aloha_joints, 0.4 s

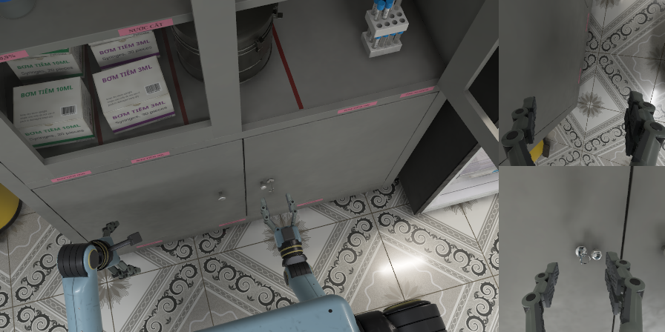R joints 17 -7 49 0 42 -7, 570 -173 361, 100 0 0, 0 100 0, 62. L joints 18 18 118 33 -97 107, 491 250 516, 29 -26 -92, -96 -11 -27, 104. Torso joints 134. Camera 82 20 1787, 39 -9 -91, -26 -97 -1
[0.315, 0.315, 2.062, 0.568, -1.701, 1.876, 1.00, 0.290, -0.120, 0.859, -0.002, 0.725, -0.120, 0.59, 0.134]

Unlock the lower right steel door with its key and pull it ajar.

[0.314, 0.315, 2.061, 0.568, -1.700, 1.875, 1.00, 0.356, -0.117, 0.781, 0.012, 0.737, -0.129, 0.20, 0.134]
